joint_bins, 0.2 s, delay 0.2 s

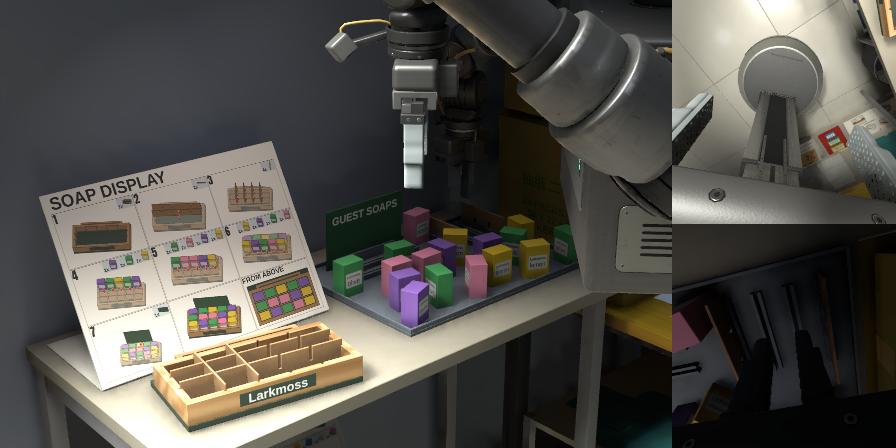R joints 75 87 -111 61 -57 16 -66, 264 -786 88, 0 0 -100, -70 -71 0, 20. L joints 129 10 -86 131 -69 35 -140, 312 50 428, 0 0 -100, 0 -100 0, 110. Torso joints 873. Base. Camera 259 1253 821, 11 -92 -36, -99 -11 -2

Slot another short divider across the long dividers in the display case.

121 123 125 117 134 137 128 46 128 128 128 128 128 128 128 255 128 128 128 128
